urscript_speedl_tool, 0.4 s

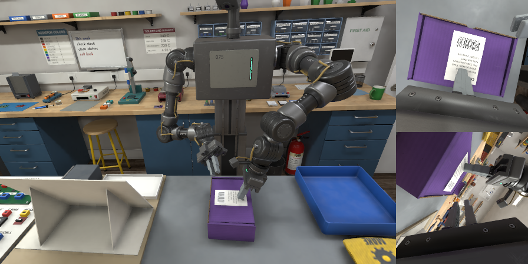R 38 535 679, 15 25 -96, 71 -70 -7, 13. L 126 583 600, -35 94 2, 11 2 99, 0. Base. Camera 673, -2 47 88, 100 5 0

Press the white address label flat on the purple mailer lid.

speedl(in_tool([-0.146, -0.074, -0.086, 0.00, 0.00, 0.00]), a=5) # right
rq_move(225) # right
speedl(in_tool([0.065, 0.000, 0.012, 0.00, 0.00, 0.00]), a=5) # left
rq_move(255) # left
set_base([0.000, 0.000, 0.000])
